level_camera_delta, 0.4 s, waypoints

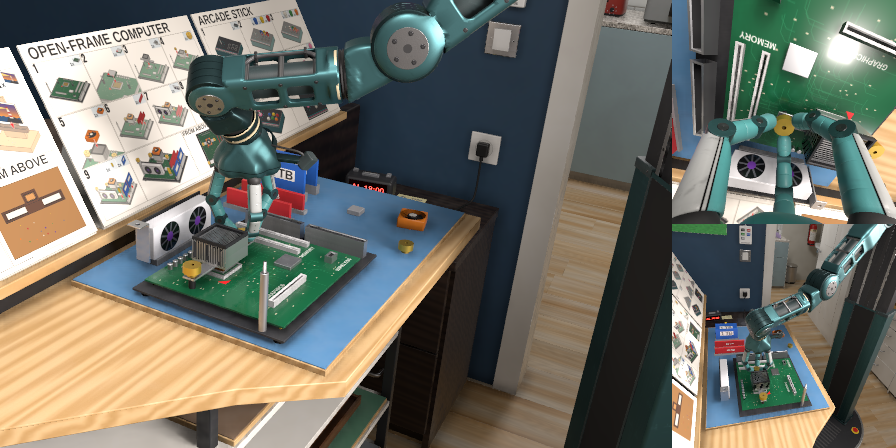R -104 487 1038, 0 100 0, -62 0 -78, 23, tips 0 -19 151, 17 10 151, -18 11 153. Base. Camera 563, 3 41 91, 100 -7 0

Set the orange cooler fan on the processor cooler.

R500485500500500500501t500499501i501500501m500501499
